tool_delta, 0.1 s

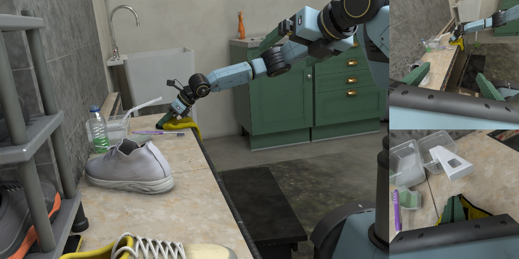R -167 354 1320, -77 63 9, 13 1 99, 3. L 190 84 766, -44 43 79, 88 38 28, 110. Camera 1048, -3 29 96, 99 11 0

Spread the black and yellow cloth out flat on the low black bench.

R492532503496497503499 L500499501500500500500
